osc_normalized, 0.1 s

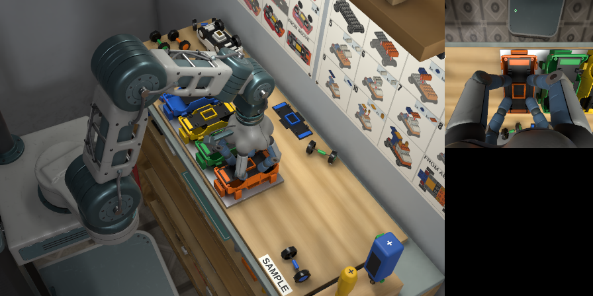R 439 -109 94, 0 0 -100, 65 76 0, 49, tips 0 -34 157, 35 0 157, 0 34 157, -34 0 157. Base. Camera 51 -813 1135, 26 57 -78, 91 -42 0

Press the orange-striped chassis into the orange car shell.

[0.000, 0.001, -0.016, 0.000, 0.000, 0.000, 0.58, 0.000, 0.000, 0.000, 0.000, 0.000, 0.000, 0.000, 0.000, 0.000, 0.000, 0.000, 0.000, 0.000, 0.000, 0.000]
